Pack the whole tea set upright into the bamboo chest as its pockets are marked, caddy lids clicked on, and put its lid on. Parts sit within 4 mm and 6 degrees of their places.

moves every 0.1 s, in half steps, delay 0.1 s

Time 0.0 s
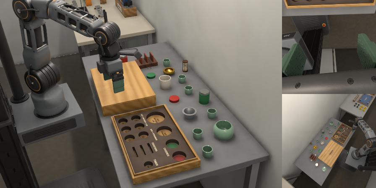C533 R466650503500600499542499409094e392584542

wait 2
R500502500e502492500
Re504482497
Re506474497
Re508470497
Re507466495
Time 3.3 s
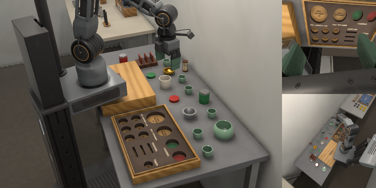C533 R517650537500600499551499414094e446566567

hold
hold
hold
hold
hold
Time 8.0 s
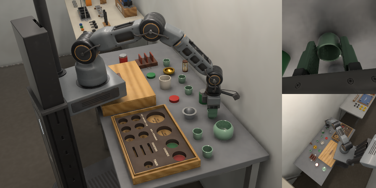C533 R568723550500600500491500400040e505618560

R458432491500502500500
R429434487500504500500
R408448482500506500500
R395466478500506502500
R389482477500506502500
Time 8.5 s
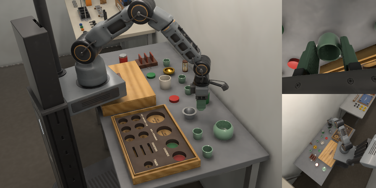C533 R548707546501600500488500401040e492595558

R389490475500506502500
R387496476500506502500
R387500476500506502500
R387502478500506500500
R389502477498506500500
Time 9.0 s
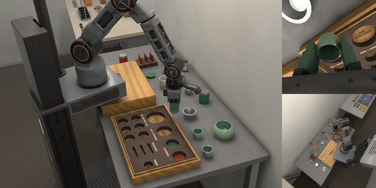C533 R521706540500600500483500402040e481585555

R387504478498506502500
R389506477500506502500
R393514477500506500500
R401522479500506500500
R429530485
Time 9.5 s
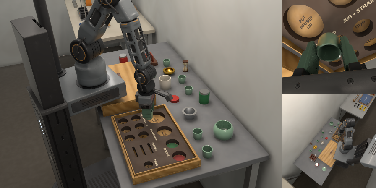C533 R492708533501600500477500403040e469578549

R458532491
R481522495
hold
hold
hold
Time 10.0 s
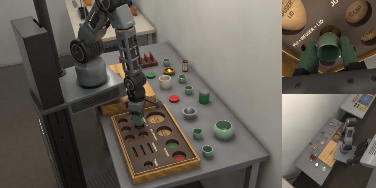C533 R484713532500600500476500403040e469581543

hold
hold
R501512496
R501524494
R501530494
R500530498
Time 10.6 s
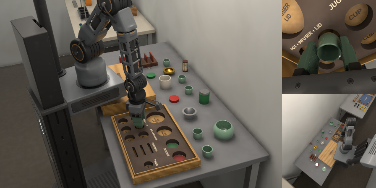C533 R484717531500600500476500403040e470583541

R500524500
R500516500
R500508500
hold
hold
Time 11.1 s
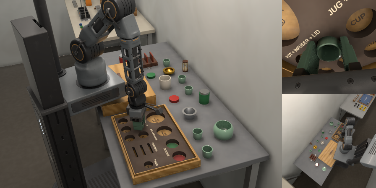C533 R484721530500600500476500403040e474588537

hold
R500500500500500500510
hold
hold
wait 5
R500476502
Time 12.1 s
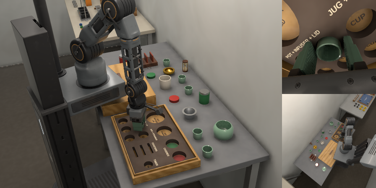C533 R484721530500600500476500403050e474588537

R505452507
R524442526500496500500
R546446549500492500505
R563458567500486502500
R569474576500482500500
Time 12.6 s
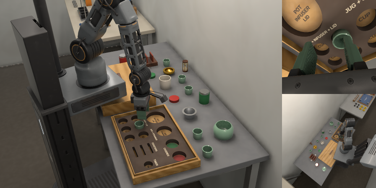C533 R491709538500600500480500402050e469579548

R568486582500480500500
R567494587500480500500
R563498589502480500500
R559500592502480500500
R556500594502480500500
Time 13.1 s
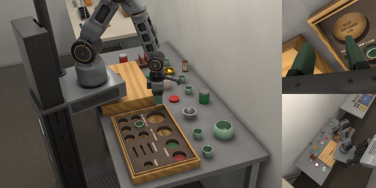C533 R509706563500600499500499400055e476579567

R552502597502480500500
R550502595502480500500
R548502598500480500500
R546502600500480500500
R544502600502482500500
